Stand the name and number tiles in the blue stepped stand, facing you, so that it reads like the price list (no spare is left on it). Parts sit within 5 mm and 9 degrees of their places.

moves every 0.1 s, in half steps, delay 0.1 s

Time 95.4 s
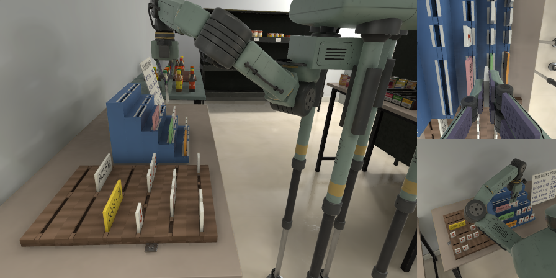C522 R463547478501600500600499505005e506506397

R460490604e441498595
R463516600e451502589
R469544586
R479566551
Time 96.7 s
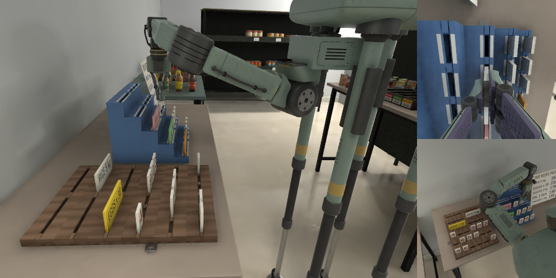C522 R454562503500600500600500505005e488513421

R500526502
R500528500
R500520500
hold
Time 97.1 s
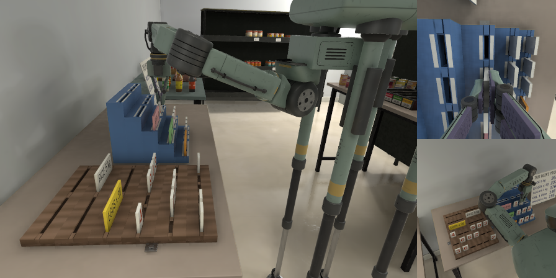C522 R454567504500600500600500505005e487515420

R500500500
hold
R500500500500500500518
hold
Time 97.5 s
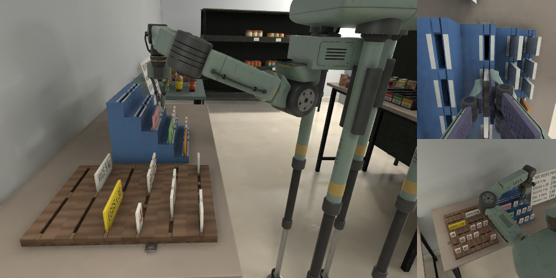C522 R454568504500600500600500505005e487516420

hold
hold
hold
hold
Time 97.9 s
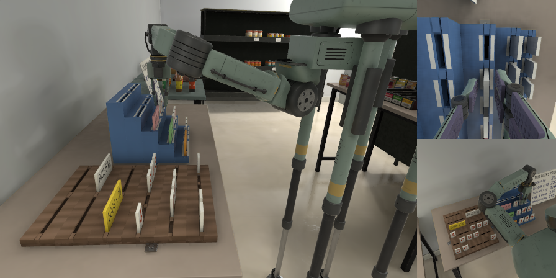C522 R454568504500600500600500505024e487516420

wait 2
R500472500
R502440494
R509420473
R517420447
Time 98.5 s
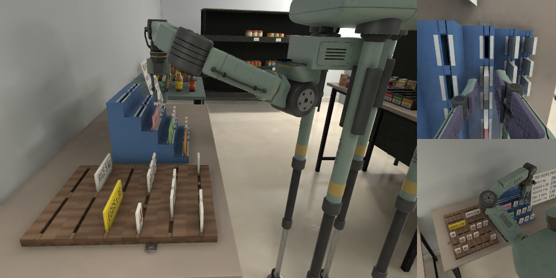C522 R454562503500600500600500505024e488513420

R528446418
R535476400
R536502390
R536516386
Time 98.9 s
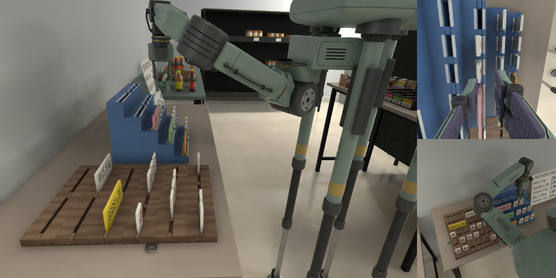C522 R459550488499600500600501505024e496509408

R536524390
R538528390
R538530388
R536530390
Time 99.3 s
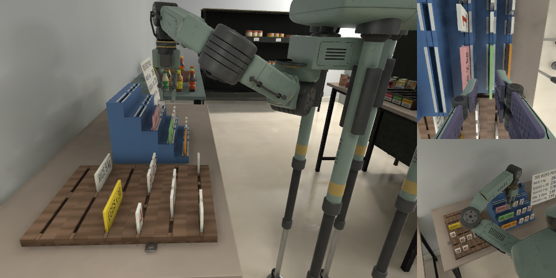C522 R467554465499600500600501505024e510514388

R536532392e594522431
R536532390e607510438
R536528392e605512448
R536528392e612504458
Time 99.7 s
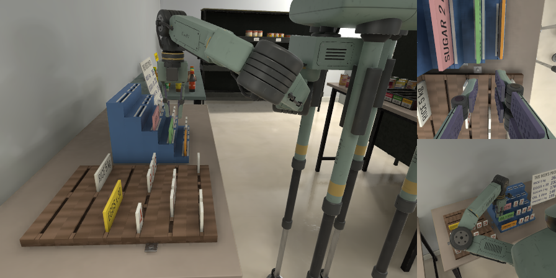C522 R474561442499600500600501505024e529520373

R538530390e612510466
R536528392e605520472
R536530392e605510482
R536530390e604508488
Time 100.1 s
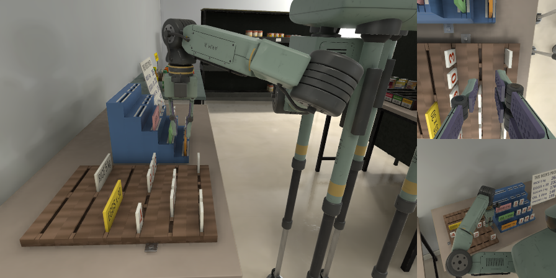C522 R482567420500600500600500505024e552523365

R538528390e592520493
R536528394
R534536392
R533542398
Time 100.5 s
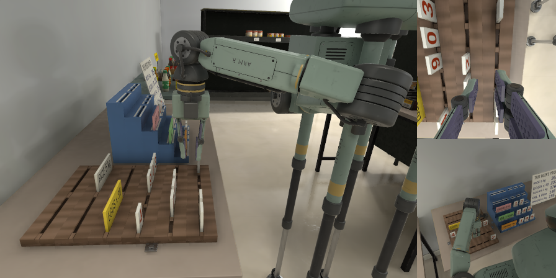C522 R490573397500600501600500505024e573528363

R526556420
R519568445
R508568472
R502552492
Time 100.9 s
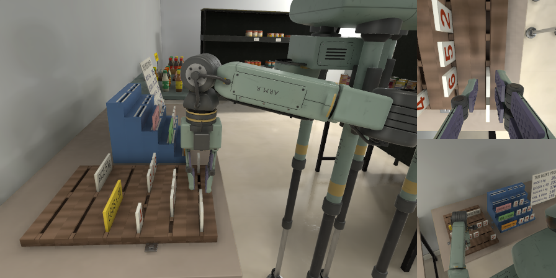C522 R496584380500600501600500505024e584537363

R500530500
hold
hold
hold
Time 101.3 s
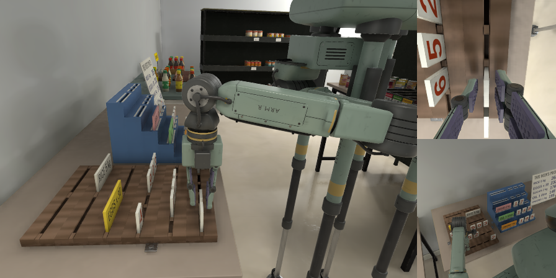C522 R496592378500600500600500505024e585540363

hold
R498500502500500500476
hold
R500500500
hold
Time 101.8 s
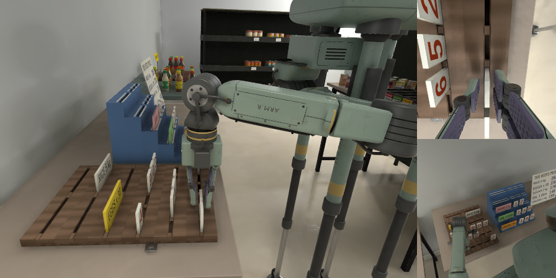C522 R496591379500600500600500505016e584540363

hold
hold
hold
hold
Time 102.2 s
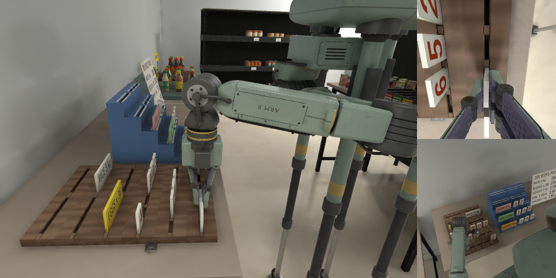C522 R496591378500600500600500505006e584540363

hold
hold
R500478500
R500452502
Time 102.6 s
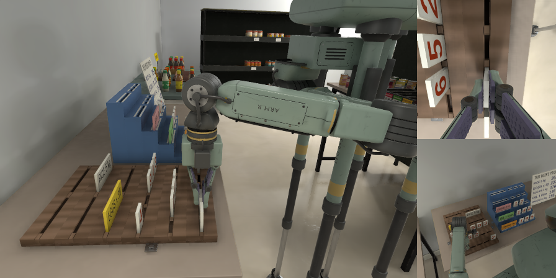C522 R496591378500600500600500505005e584540363

R497424512
R492414528e487418511
R481424559e471414512
R473444586e452436509
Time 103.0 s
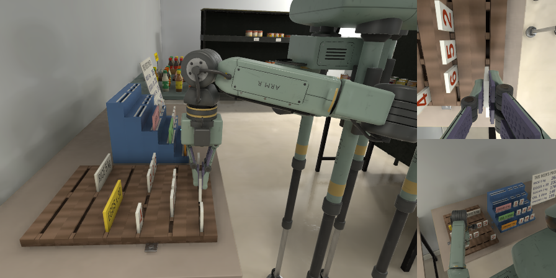C522 R495578381500600500600500505005e583530364

R466460604e436458503
R466468610e426464504
R466472614e416476505
R466474610
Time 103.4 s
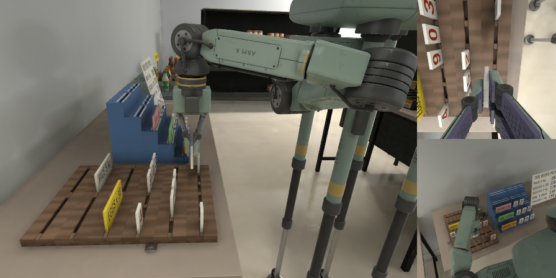C522 R489568401500600499600500505005e570519366

R466474608
R466472610
R466472608e403474527
R466472608e393494530
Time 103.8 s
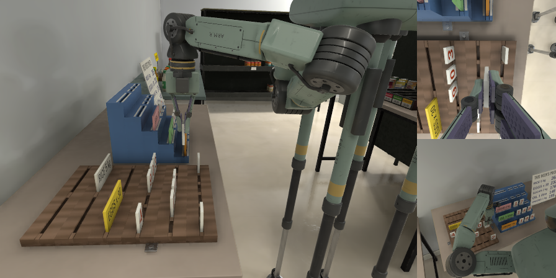C522 R482562424500600499600500505005e552512369

R466472608e390500536
R466474608e396490548
R464472612e391494558
R464472612e397492566
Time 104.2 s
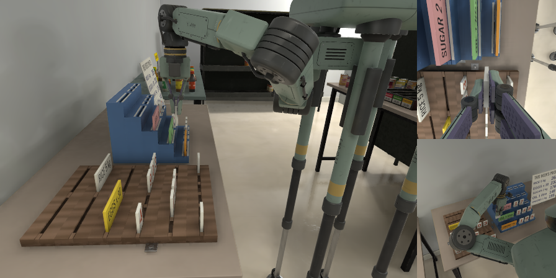C522 R475556447500600500600500505005e530509377

R466472612e408488573
R466472610e408496581
R466472610e416498585
R464474610
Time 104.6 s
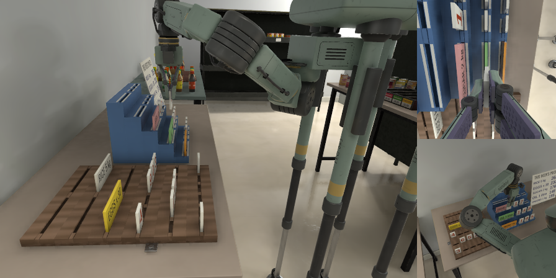C522 R467550470501600499600499505005e509508393

R466474608
R466476610
R466484610e441510601
R464498610e443524603
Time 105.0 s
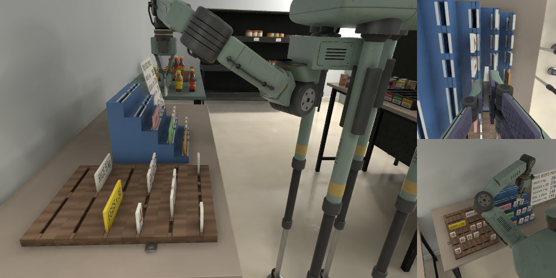C522 R460545493501600499600499505005e496504413

R467528598e455526589
R474552578
R484568545
R493574514
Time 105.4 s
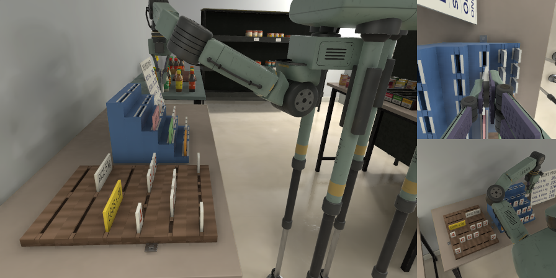C522 R454549514501600499600499505005e486509433

R498562498
R500544496
R500522498
hold
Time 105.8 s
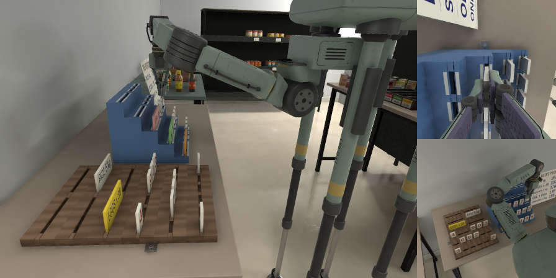C522 R453562516500600500600500505005e483514432

hold
hold
hold
R498508500
R498516500
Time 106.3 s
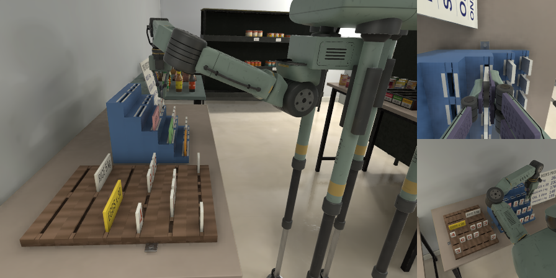C522 R453563516500600500600500505005e483515432

R500526500
R500528500
R500522500
hold
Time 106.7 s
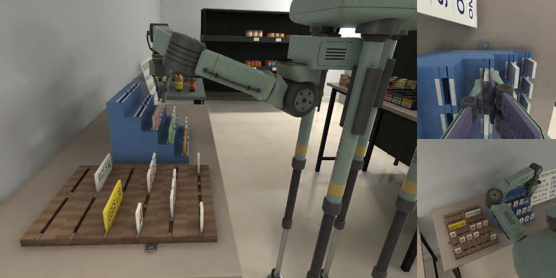C522 R453568516500600500600500505005e483517432

hold
R500500500500500500518
hold
hold
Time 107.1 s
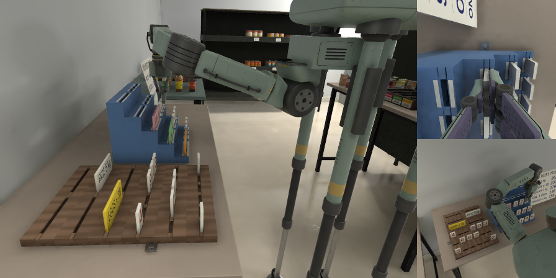C522 R453568516500600500600500505007e483517431

hold
hold
hold
hold
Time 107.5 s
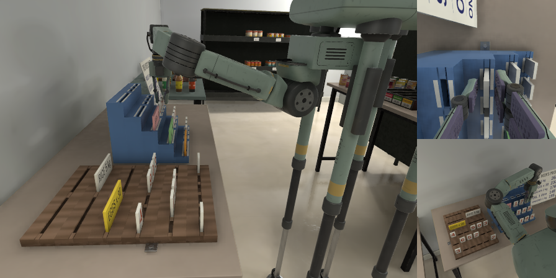C522 R453568516500600500600500505024e483517431

hold
hold
R500474500
R500444496
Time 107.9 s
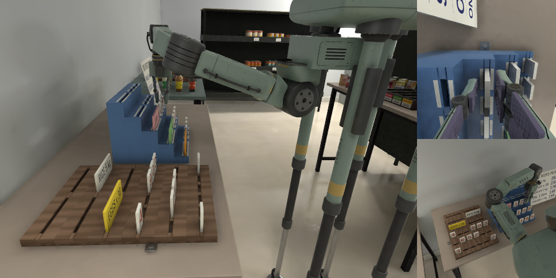C522 R453568516500600500600500505024e483517431

R499420478
R498416454
R496434422
R495462400
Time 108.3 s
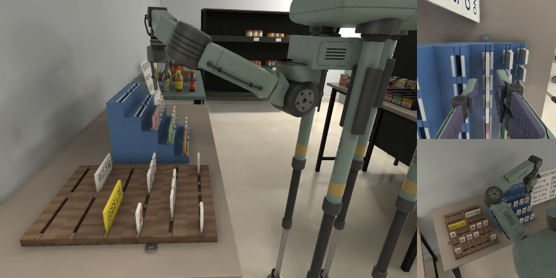C522 R453552509500600500600500505024e486511429

R494486386
R494500382
R494512384
R492516380
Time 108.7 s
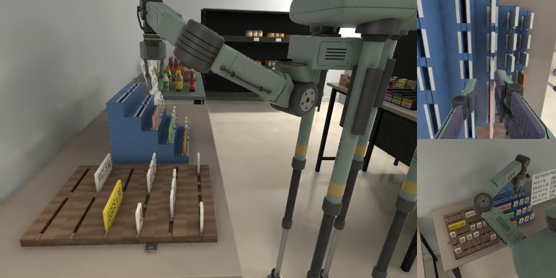C522 R451549486500600500600500505024e493511412

R494518382
R494518384
R494520382
R494518382
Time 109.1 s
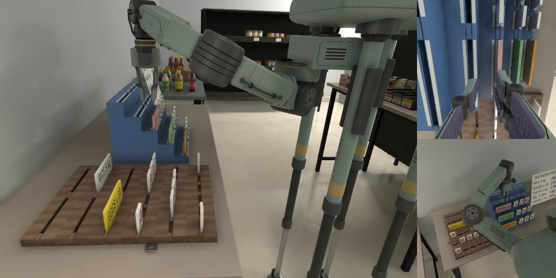C522 R450553461500600500600500505024e503516395

R494518384e557510445
R494520384e563496451
R494518386e558502457
R494518382e552516459
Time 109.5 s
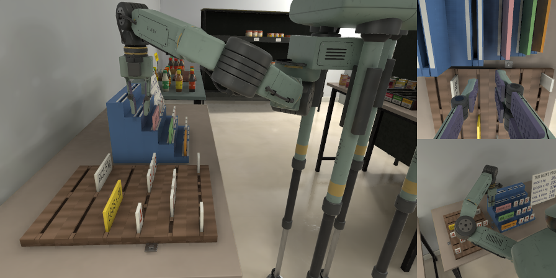C522 R449557437500600500600500505024e515518382

R492520382e546522463
R492520382e549504471
R494522384e551490477
R494526386e541500480
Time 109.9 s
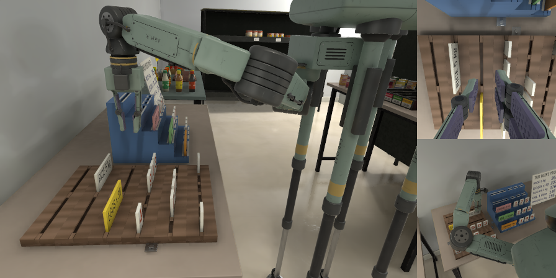C522 R447561413500600500600500505024e525521375

R494534390
R494544394
R495560402
R496574418
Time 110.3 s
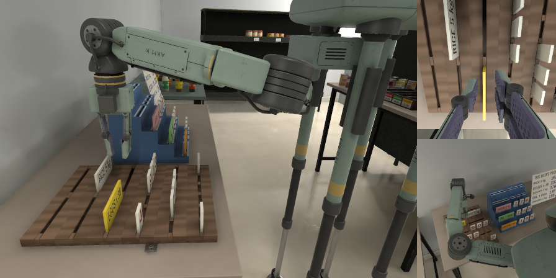C522 R446569390500600500600500505024e532524370

R495584448
R499586474
R500570492
R500552498
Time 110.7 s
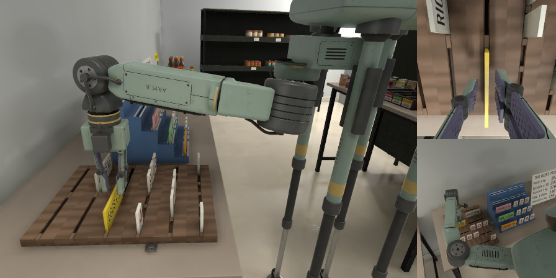C522 R446586380500600500600500505024e535533368

R500528502
hold
hold
hold
hold
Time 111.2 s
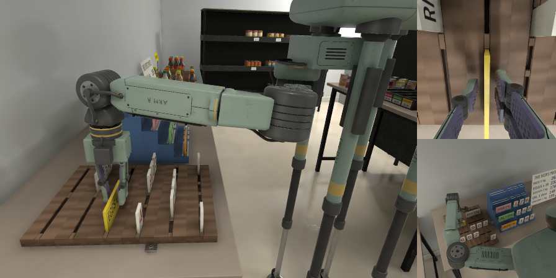C522 R446591380500600500600500505024e535536367

R500500500500500500476
hold
hold
hold
hold
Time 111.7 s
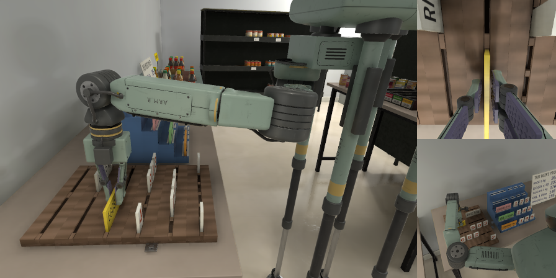C522 R446591380500600500600500505009e535536367

hold
hold
hold
hold
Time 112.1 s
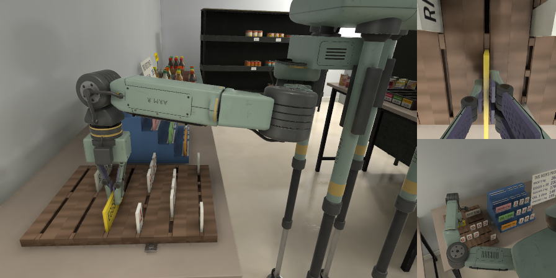C522 R446591380500600500600500505006e535536367

hold
R500474500
R500444500
R498412508
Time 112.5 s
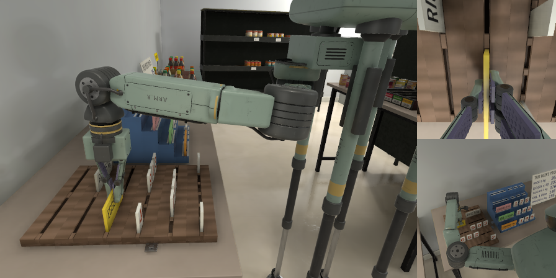C522 R446588380500600500600500505005e535535367

R499398522
R497400548
R498414572
R497430592
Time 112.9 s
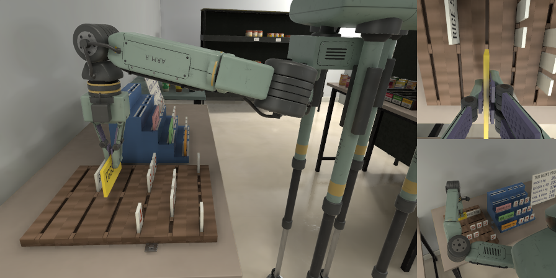C522 R445568387500600500600500505005e533525370

R498440602
R498450608
R498456610
R496460610
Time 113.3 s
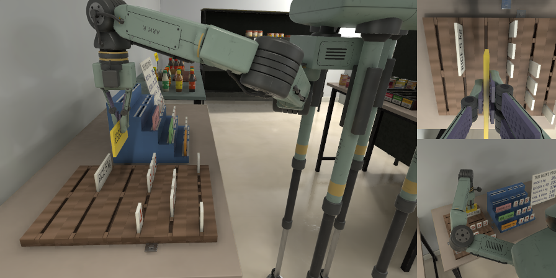C522 R445556408500600499600500505005e527517375

R496460612
R496460610
R496460612
R496462612
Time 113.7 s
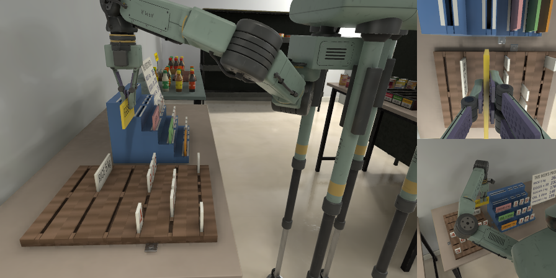C522 R444548431500600499600500505005e519511383

R498464614
R498474612
R496488612
R495516594
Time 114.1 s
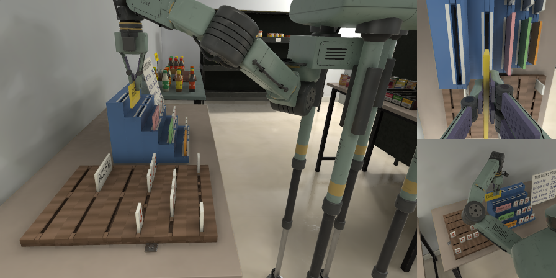C522 R444541455500600499600500505005e509505395

R498540572
R500550538
R499542514
R500524500
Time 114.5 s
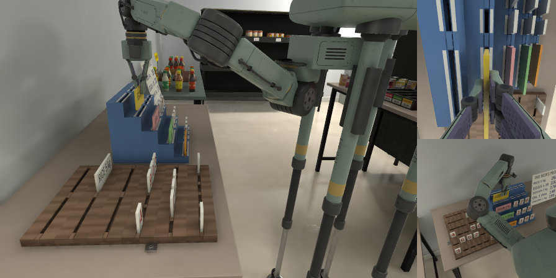C522 R443549468500600500600500505005e502506402

hold
hold
hold
R500508500
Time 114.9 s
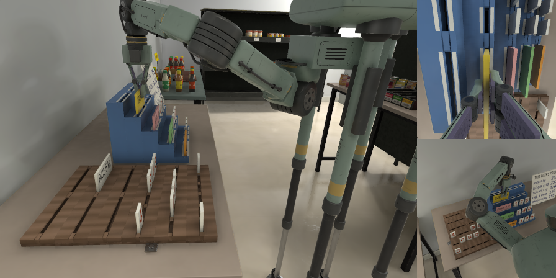C522 R443551468500600500600500505005e502507401

R498516500
R498526500
R500530500
R500522500
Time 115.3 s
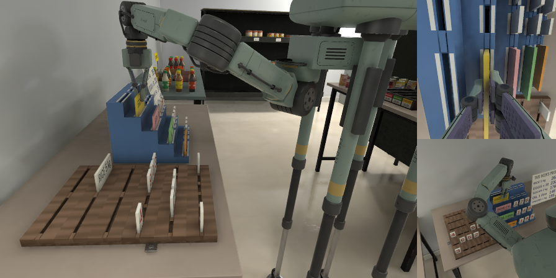C522 R443555468500600500600500505005e501509401

hold
hold
R500500500500500500518
hold
hold
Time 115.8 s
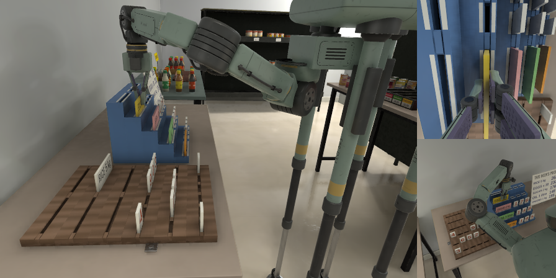C522 R443557468500600500600500505006e501510400

hold
hold
hold
hold
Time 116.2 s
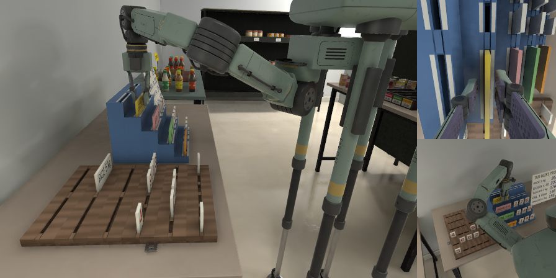C522 R443557468500600500600500505024e501510400

hold
hold
R500468500
R504436496
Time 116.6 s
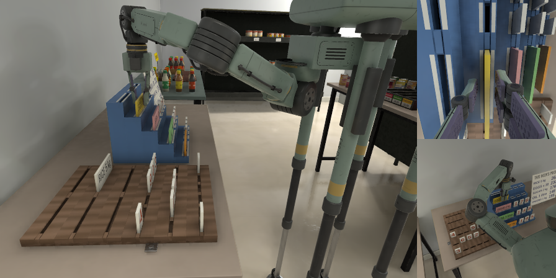C522 R443557468500600500600500505024e501510400

R525428481
R548446463
R567488446
R579526438
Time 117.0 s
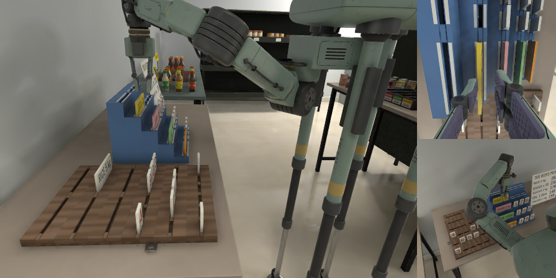C522 R448544464500600500600500505024e506505398

R583552433
R583558433e580528426
R583562435
R583562435
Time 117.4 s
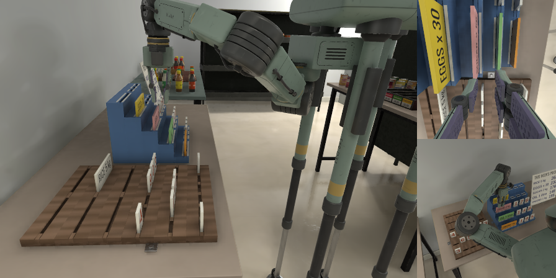C522 R464552451499600500600501505024e521509383

R581562438
R579564440
R577570442
R569576446
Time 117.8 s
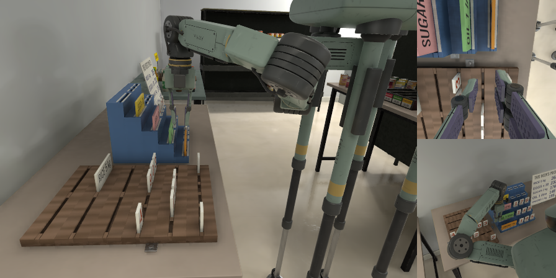C522 R481565438499600500600501505024e540518370

R554588457
R536594470
R517582487
R506562496
